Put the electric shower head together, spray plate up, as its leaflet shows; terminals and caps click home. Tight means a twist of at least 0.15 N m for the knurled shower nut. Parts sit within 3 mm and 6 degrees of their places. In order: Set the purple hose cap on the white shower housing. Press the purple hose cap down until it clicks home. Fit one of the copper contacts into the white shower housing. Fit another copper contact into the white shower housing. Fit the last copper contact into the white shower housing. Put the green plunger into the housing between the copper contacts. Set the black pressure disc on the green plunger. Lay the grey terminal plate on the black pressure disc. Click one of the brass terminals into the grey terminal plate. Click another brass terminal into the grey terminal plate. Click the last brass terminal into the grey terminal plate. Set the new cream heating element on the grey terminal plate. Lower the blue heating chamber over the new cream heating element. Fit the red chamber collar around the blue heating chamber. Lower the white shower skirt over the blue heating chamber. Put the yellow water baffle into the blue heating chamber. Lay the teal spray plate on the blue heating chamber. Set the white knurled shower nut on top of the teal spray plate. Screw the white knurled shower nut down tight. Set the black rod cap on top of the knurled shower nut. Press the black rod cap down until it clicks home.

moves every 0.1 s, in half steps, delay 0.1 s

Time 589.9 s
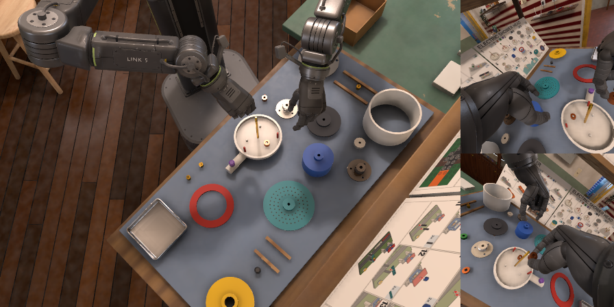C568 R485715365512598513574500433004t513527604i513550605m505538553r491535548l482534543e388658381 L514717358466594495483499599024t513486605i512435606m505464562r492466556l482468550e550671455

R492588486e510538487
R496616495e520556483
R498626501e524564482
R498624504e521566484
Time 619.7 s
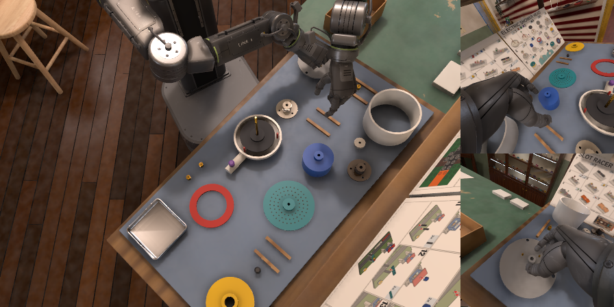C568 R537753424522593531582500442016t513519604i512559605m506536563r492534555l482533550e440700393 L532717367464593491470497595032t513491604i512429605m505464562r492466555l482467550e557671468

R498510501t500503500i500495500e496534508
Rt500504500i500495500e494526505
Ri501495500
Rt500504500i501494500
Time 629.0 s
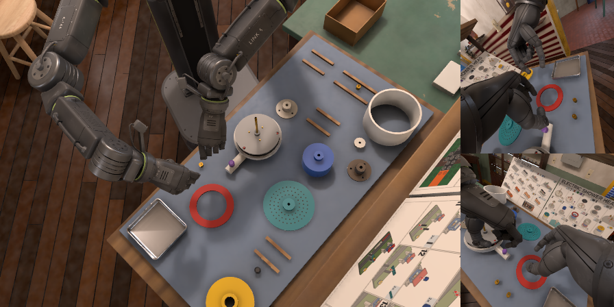C568 R452717326518592534588500453015t513520605i513559606m505536562r492534555l482534550e377690378 L460727344485598491508510599015t514480590i514441592m505464563r492466556l482467551e516672430

L464612509e472630493
Rl501500500 L470592507e474608502
L479568506e475582504
L489538506e485548504
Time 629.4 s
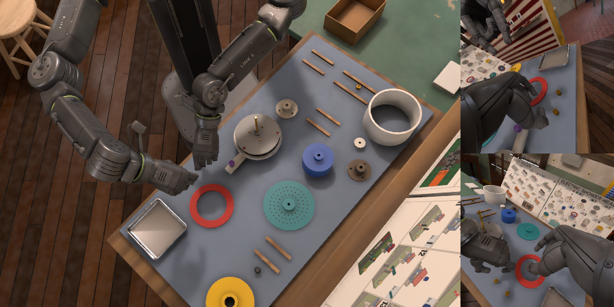C568 R451717326518592534588500453015t513520605i513559606m505536562r492534555l482533550e377689378 L453747345485598491508510599015t514480590i514441592m505464563r492466556l482467551e512693428

hold
hold
hold
hold
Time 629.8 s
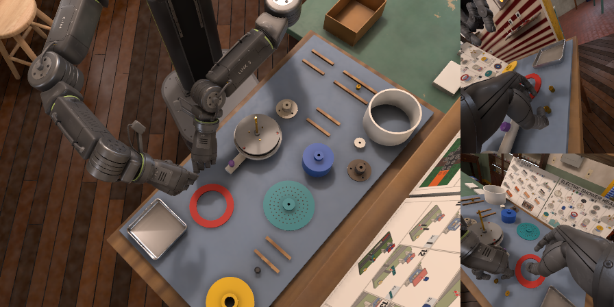C568 R451717326518592534588500453015t513520605i513559606m505536562r492534555l482533550e377690378 L452752345485598491508510599015t514480590i514441592m505464563r492466556l482467551e510699429

hold
L502498503
L504498505
R504498505
hold
L502498503
hold
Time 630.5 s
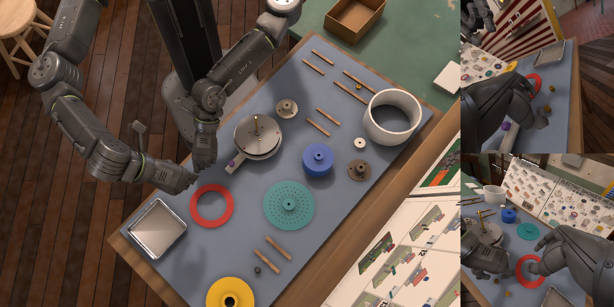C568 R452717326518592534588500453015t513520605i513559606m505536562r492534555l482533550e377690378 L452752345485598491508510599015t514480590i514441592m505464563r492466556l482467551e511699429

hold
L501510504t501496500i501505500e494518502
L501524504e491530504
L501534504t501496500i501505500e486538505
L500534503t500497500i500505500
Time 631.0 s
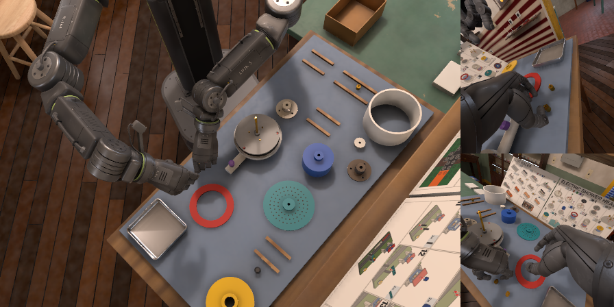C568 R452717326518592534588500453015t513520605i513559606m505536562r492534555l482533550e377690378 L452753345485598491508510599011t514478590i515445592m505464563r492466556l482467551e510701429

L500524503i500505500
L500510503500498500500t500498500i500505500
Lt500497500i501505500
L501498504499500498500t500497500i501505500
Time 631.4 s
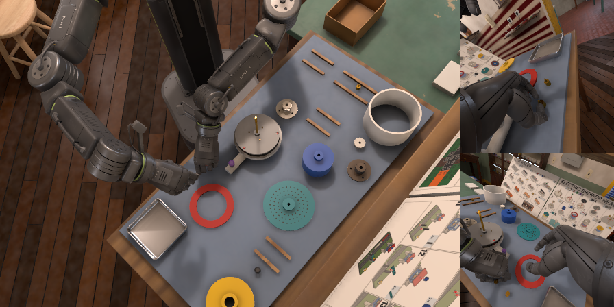C568 R452717326518592534588500453015t513520605i513559606m505536562r492534555l482533550e377689378 L452758345485598491507510599004t515474591i515451592m505464563r492466556l482467551e509705430

R500498503 Lt500497500i501505500
Lt500496500i500504500
Lt500496500
Lt500500499i500501499
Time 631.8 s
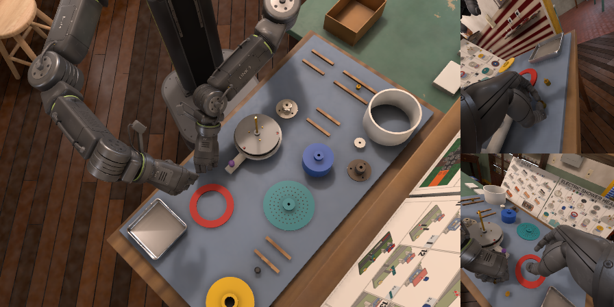C568 R452717326518592534588500453015t513520605i513559606m505536562r492534555l482533550e377689378 L452758345486599491508511599000t515471591i516456592m505464563r492466556l482467551e509705430

Lt500498498i501504497m500500499r500500499l500500499
L501496502t501495497i502506496m500500497r500500497l501500498
L502480503t501494497i501506496
L507462502t501494497m500500497r500500497l501500498
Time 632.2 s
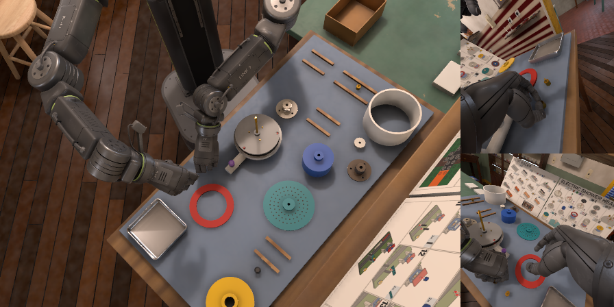C568 R451717326518592534588500453015t513520605i513559606m505536562r492534555l482533550e377689378 L452758345486599491508510599000t514470590i518458591m505464561r492466554l482467549e509704430

R501498504 L524440502t501493497i500506496m500500497l501500498
L543426497i501506497r500500498l500500498
L559426498m500500497r500500498l500500498
L563434500501502502500
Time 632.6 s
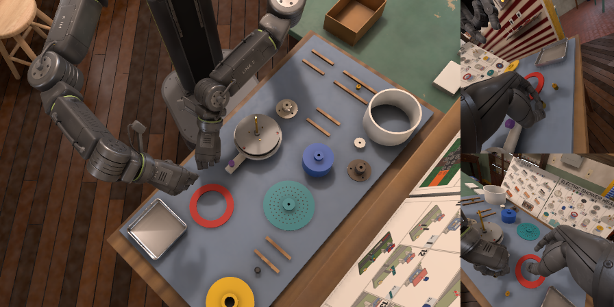C568 R451717326518592534588500453015t513520605i513559606m505536562r492534555l482533550e377689378 L456748345486599491508511599000t514470590i517458591m505463557r492467551l483467547e515699430

L560452503501508502500m500500497r500500498l500500498
L557464502500518500500e541480514
L565478506500530500500e546482518
L577484509500538500500m500499499r500499499l500499499e550490523
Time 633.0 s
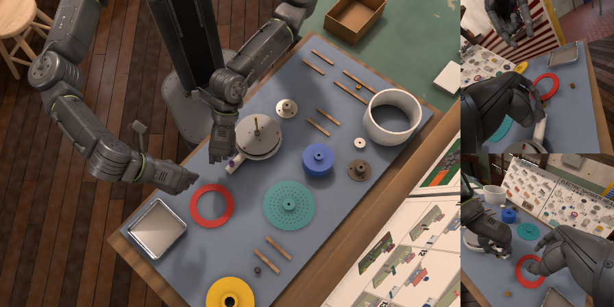C568 R452717326518592534588500453015t513520605i513559606m505536562r492534555l482533550e377689378 L466740345485598492512510599000t514470590i517458591m505463554r492467549l482467545e521696432

L588486511500544500500
L591488511500546500500
L592490513500546500500m500499499r499499499l500499499
L591492514500546500500
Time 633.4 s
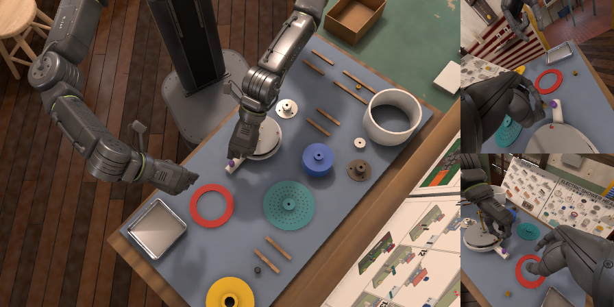C568 R452717326518592534588500453015t513520605i513559606m505536562r492534555l482533550e377690378 L482738347483599496539510592000t514470590i517458591m505462553r492466548l482466544e531696438

L585494516498546501500
L574496519498544501500
L552498523500534500500t502493497r500499499
L526502528500524500500
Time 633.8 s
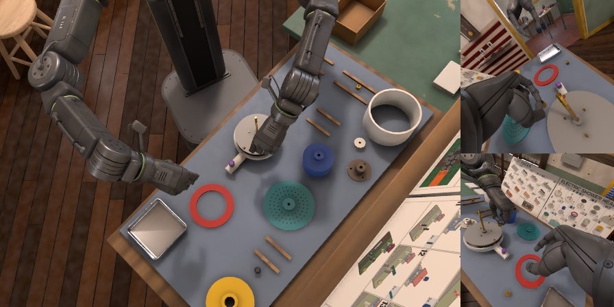C568 R452717326518592534588500453015t513520605i513559606m505536562r492534555l482533550e377690378 L496737349482598500561511578000t514470590i517458591m505462552r491465548l482465543e533698440

L497508535
L476514541
L472524539
L479528528
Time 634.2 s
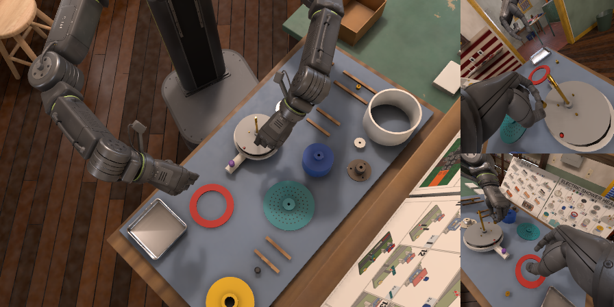C568 R451717326518592534588500453015t513520605i513559606m505536562r492534555l482533550e377690378 L496738354483598502567511573000t515470590i517458592m505462552r491464547l482465543e536700442

L489520516
hold
L498502504500502500500
hold
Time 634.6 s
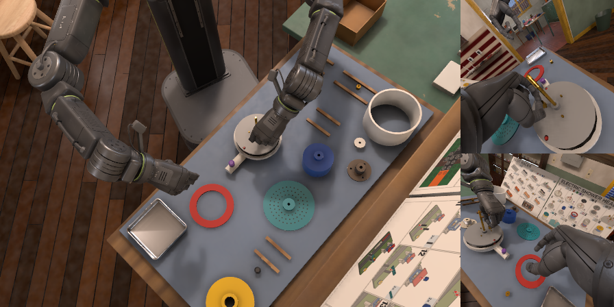C568 R452717326518592534588501453015t513520605i513559606m505536562r492534555l482533550e377690378 L493742357483598502567510573000t515470590i517458592m505462552r491464547l482465543e537702444

hold
hold
L498502501498500494500
L497506500496500491500e496492495
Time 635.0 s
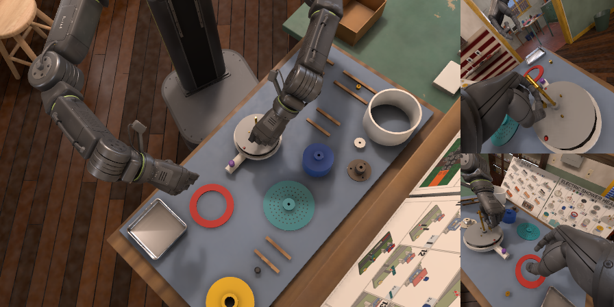C568 R452717326518592534588500453015t513520605i513559606m505536562r492534555l482533550e377690378 L493742357483598502568510573000t515470590i517458592m505462552r491464547l482465543e537702444

L497510500496500491500
L498514501
L500520503
L501526504
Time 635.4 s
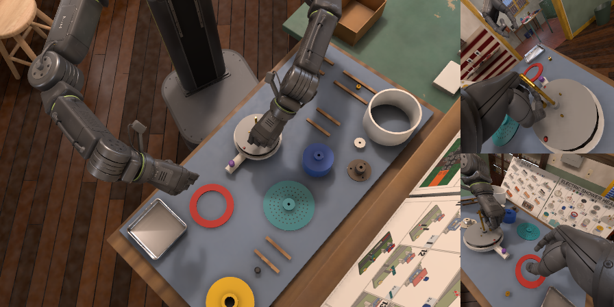C568 R451717326518592534588500453015t513520605i513559606m505536562r492534555l482533550e377690378 L493745357487599500568508573000t515470590i517458592m505462552r491464547l482465543e537702444

L501530504
L501536504
L500536503
L500530503502498499500
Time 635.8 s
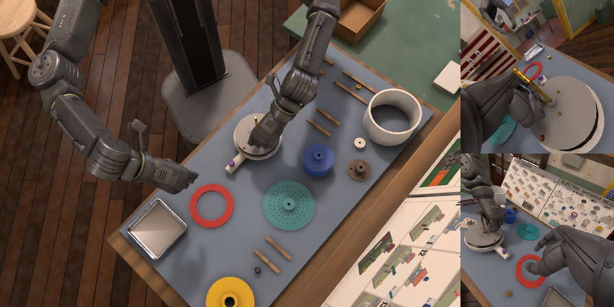C568 R451717327518592534588500453015t513520605i513559606m505536562r492534555l482533550e377690378 L493747357487599499568510573000t515469588i517457590m505462552r491464547l482465543e536703444

L501510504
L501492504502500499500
L501488504
hold
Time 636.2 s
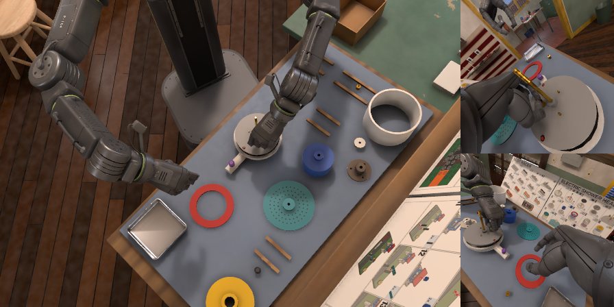C568 R452717326518592534588501453015t513520605i513559606m505536562r492534555l482533550e378690378 L493746357488599500568508573000t515469589i517457591m505462552r491464547l482465543e536703444

hold
hold
hold
hold
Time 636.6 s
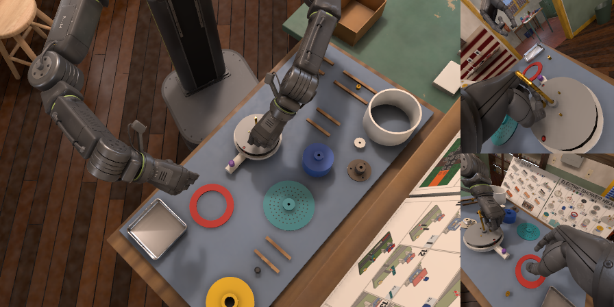C568 R451717326518592534588500453015t513520605i513559606m505536562r492534555l482533550e377690378 L493745357488599500568508573000t515469590i517458592m505462552r491464547l482465543e537702444

hold
Rt500498500i500503500
Rt500489501i500512501
Rt500478501i500522500 Lt500493496
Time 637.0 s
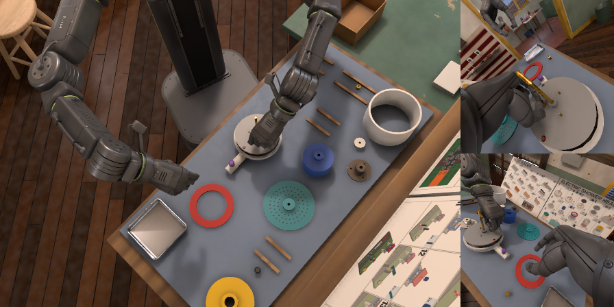C568 R452717326518592534588501453018t513518605i513561606m505537562r492534555l482533550e377690378 L493745357488599500568508573000t515469590i517458592m505462552r491464547l482465543e537702444

Rt500474499i500524498
Rt500481497i500517497
hold
hold
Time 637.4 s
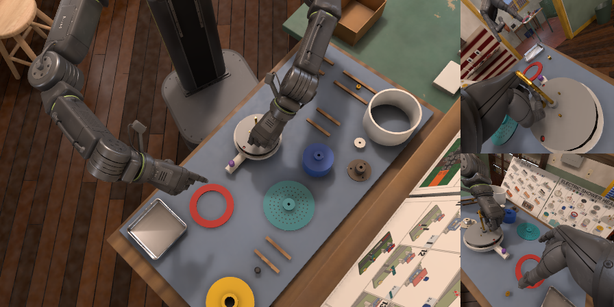C568 R452717326518592534588501453059t513491604i512588604m505537562r492534555l482533550e377690378 L493745357488599500568508573000t514469590i517458592m505462552r491464547l482465543e537702444

hold
R497512510496506501500t500506501i500498501 Lt501494497
R494530515492512503500t500510499i500493502 Lt500498499i500502499
R484558522486520505500t500513494i500489497 L500498503t500501500i500499500
R479580528482528506500t500513487i500488492
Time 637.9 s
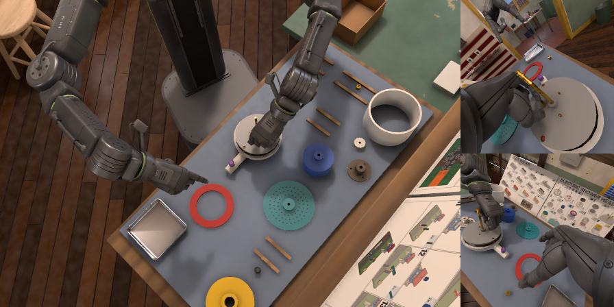C568 R451720327518593531586500449049t513498603i512584605m505537562r492534555l482533550e372692380 L493745357488599500568509573000t514470590i517457592m505462552r491464547l482465543e537702444

R477596535479534506500t500510488i500489486e427520533 Lt500502500i500498500
R475604539478536507500t501511493i501490490e431516535 L500496503t500502500i500498500
R475602539478536507500t501511498i501490495e444520532 L504482505t500505500i500494500m500500501r500500501l500500501e502490499
R478596537478532507500t501508499i501490499e459524529 L508470507t500510501i499487500m500501504r500500503l500500502e506480498
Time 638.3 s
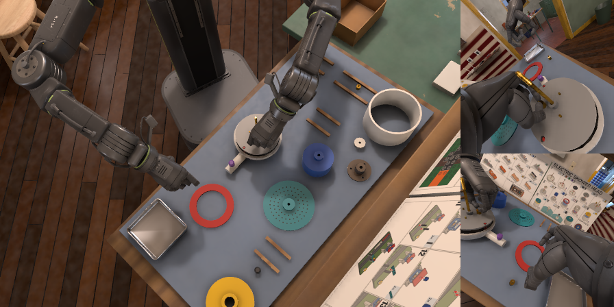C568 R446737332519597515574496433026t513513591i513567592m505537562r492534555l482533550e359695386 L493745357488599500568509573001t514472590i517455592m505462553r491464547l482465543e537702444

R484576532482526503500i501495500 L518470514501494502500t500509500i498487500m500500505r500501503l500501502
R488556524487518502500t500500499i500500499 L531480522501486502500t500504500i498492500m500500505r500501505l501502504
R494530515491512502500t500500499i500499499m500500499r500500499l500500499 L557494535500476503500i498497500m500500505l500501503
Rt500497500i500498500m500500501r500500501l500500501 L579504548498468501500m500501504r500500503l500500503
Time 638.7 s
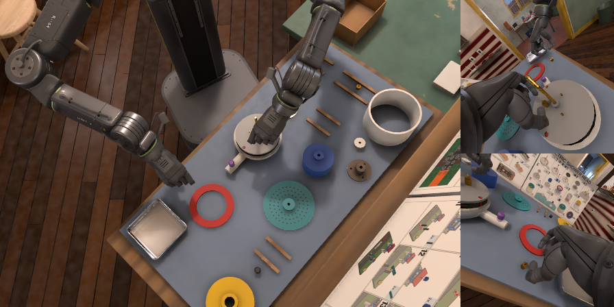C568 R443750336518598503564491424017t514519590i514561592m505537562r492534555l482533550e355698389 L495741358487599500565508575016t514481591i516442592m505462557r492465551l482467546e540700446

Rt501500500i500500501m500500501r500500501l500500501 L597512562500460503500m500501503
Rt500503500i500498500m501500500r500500499l500500499 L605514566500456503500r500500502l501500502e571496594
Rt500502500i500499500r500500499l500500499 L609516568500454503500
Ri500498499 L609518568501454502500
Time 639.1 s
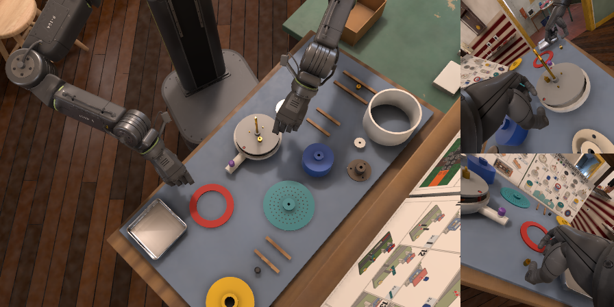C568 R443751336518598500562489422016t514519590i514559591m505537562r492534555l482533550e355699389 L513743369486599496544510589015t514480591i514441592m505463562r492466554l482467549e554699464

Rt501503499i501495498m500500499r500500499l500500499 L609518568501454502500r500501501
Rt500501500i500499500m499500500r500500501l500500501 L609518568501454502500
Ri500501501r500500501 L610516570500454503500
Rt500499501m500500501 L610516570500454503500
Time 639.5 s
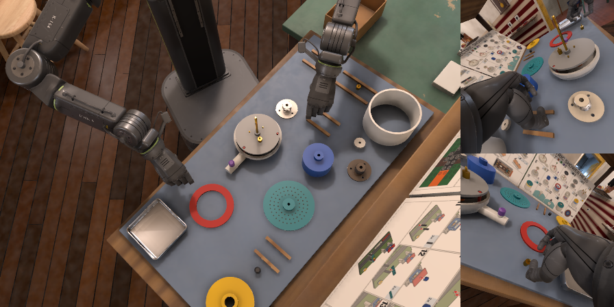C568 R443751336518598500562489422013t514521590i514557591m505537562r492534555l482533550e355699389 L532746381487599492517510598015t514480591i514441592m505463562r492466556l482467550e561699482

L609516568500454503500e520490583
Ri500501500 L608516566501454502500e515486576
L604516564501456502500e510488570
L596514560501460502500e507488562
